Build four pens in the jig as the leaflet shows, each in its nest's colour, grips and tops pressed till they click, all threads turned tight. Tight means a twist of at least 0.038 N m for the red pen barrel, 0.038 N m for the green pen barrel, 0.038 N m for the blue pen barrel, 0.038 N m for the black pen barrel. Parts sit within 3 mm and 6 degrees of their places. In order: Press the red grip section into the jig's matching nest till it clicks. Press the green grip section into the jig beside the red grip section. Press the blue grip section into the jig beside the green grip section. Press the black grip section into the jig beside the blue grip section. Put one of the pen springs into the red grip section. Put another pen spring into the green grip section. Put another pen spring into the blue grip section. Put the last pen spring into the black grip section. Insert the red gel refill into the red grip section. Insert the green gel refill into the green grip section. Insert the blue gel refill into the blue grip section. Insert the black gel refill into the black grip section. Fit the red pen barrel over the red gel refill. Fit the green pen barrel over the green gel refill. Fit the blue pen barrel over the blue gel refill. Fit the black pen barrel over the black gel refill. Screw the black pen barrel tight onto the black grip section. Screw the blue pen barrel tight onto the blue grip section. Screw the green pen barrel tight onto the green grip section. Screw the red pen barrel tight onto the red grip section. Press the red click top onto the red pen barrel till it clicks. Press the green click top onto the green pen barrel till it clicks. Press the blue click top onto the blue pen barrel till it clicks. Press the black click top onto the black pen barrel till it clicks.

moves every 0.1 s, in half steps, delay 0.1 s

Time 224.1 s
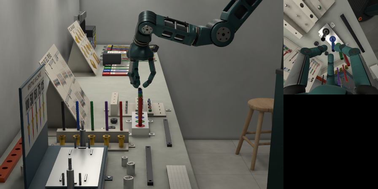C515 R499605673500600500553500415022t500480653i516509652m484509652e573559670

R501532498500378500500
R499526502498384501500t500504500i498499500m502499500
R499514502498422501500t500506500i496498500m504498500
R499506502499464502500t500506500
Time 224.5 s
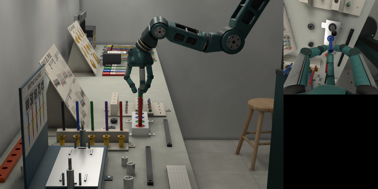C515 R499610672500600500598500482019t500482653i516509652m485509652e581564675

Rt500506500i496497500m504498500
Rt500506500i496497500m504498500
Rt500502499i496497500m504498500
Rt500503498i497498498m502499498
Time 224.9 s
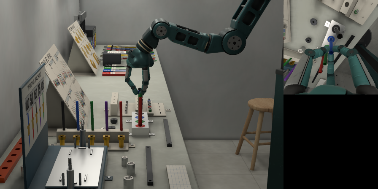C515 R498610672499600500600501490010t500488654i512507653m488507653e581564675

R502502501498506499500t500506496i493496495m506496496
R502502499499538498500t500509496i490494494m510494494
R502500499501576498500i491495495
R501500498501604498500
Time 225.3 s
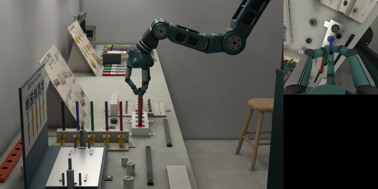C515 R499611672500600499596499473008t500489653i511506652m489506652e580563674

R501500498500618500500t500508496m509495495
R501500498502624501500
R501500498502626501500
R499500498501628498500
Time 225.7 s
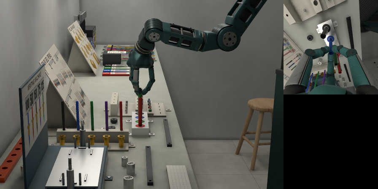C515 R499611672500600499545500411008t500489652i511506652m489506652e570557668

R499498498501628498500t500506497i494496496m507496496
R499498498501626498500t500502499i498499499m502499499
R500498500501612498500t500499500i501500500m499500500
R500498500501542498500t500499500i501501500m499501500
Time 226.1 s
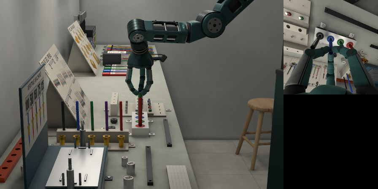C515 R499611672499600499469499405008t500488653i511506652m489507652e558546667

R500498500500464500500t500499500i502501500m498501500
R501500498500408500500t500498500i502501500m498501500
R502500499500384500500t500494499i504502500m495503500
R502500499500376500500t500494499m497502500
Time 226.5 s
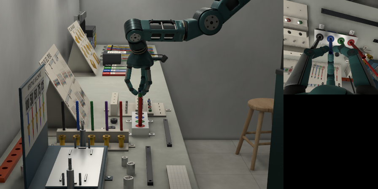C515 R498611671500600499488499401014t500485653i514508652m486508652e563551667

R502500501500376500500
R501500502502376501500t500499500
R501500504501376502500
R501500502499376502500
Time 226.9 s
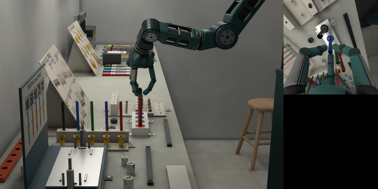C515 R499611671501600500569500428022t500480652i516509652m484509652e577561671

R499498502499384502500t500502500i498499500m502499500
R499498502499420502500t500505500i496498500m504498500
R498500501500470500500
R500502500501528498500t500505500i496498500m504498500
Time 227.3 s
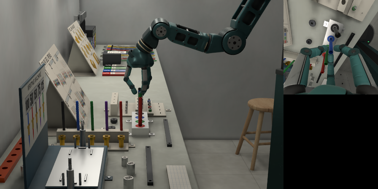C515 R499610672500600500599500488016t500484652i514508652m486508652e581564675

R501502498500574500500t500505500i496498500m504498500
R501500498500604500500t500505500i496498500m499500500
R500500500500618500500t500501500i499500500m501500500
R500502500500624500500t500504497i496497497m505497497
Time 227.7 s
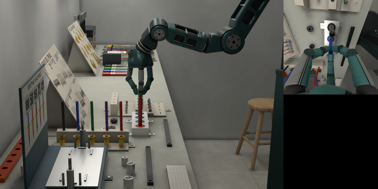C515 R499610672500600499585500447011t500487653i512507653m488507653e578562672

R500502500501626498500t500507496i492495495m510494495
R498500499501626498500t500508496i491495495m510494495
R498498499501624498500t500506497i493496496m507496496
R500498500500626500500t500502499i498499499m502499499
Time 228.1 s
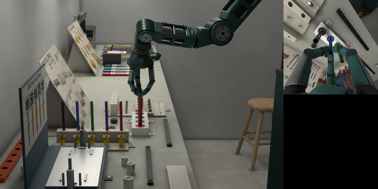C515 R499611672500600499501499400008t500487652i511506652m489506652e562550667

R500498500502610499500t500499500i501500500m499501500
R500498500502540499500t500498500i501501500m498501500
R500498500500462500500t500498500i502501500m498501500
R502502501498406499500t500498500i502501500m497502500
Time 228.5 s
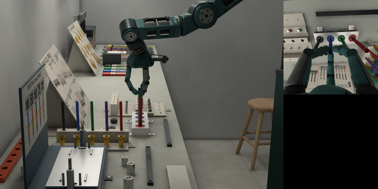C515 R498611672500600500453500412012t500485653i512507652m488507652e556543667

R504500501500384500500t500496500i504502500m496502500
R504500501502376501500
R502500501499374502500
R499500502500374500500
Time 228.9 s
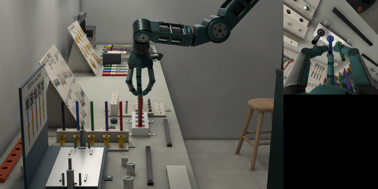C515 R499610671500600500521500402019t500482653i515509652m485509652e567554668

R501502502500376500500i501501500
R502502501499376502500
R501500502499382502500t500503500i498499500m501499501
R499498502501420502500t500505500i496498500m503498501
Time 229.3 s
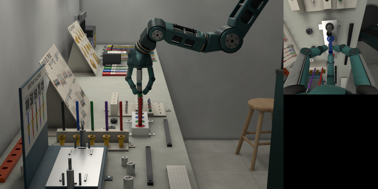C515 R499611671501600499594499465021t500481653i516509652m484509652e580564674

R499498502501464502500t500505500m504498500
R500502500500490500500t500505500i496498500m505497500
Rt500505500i496498500m505497500
Rt500500499i498499500m505497500
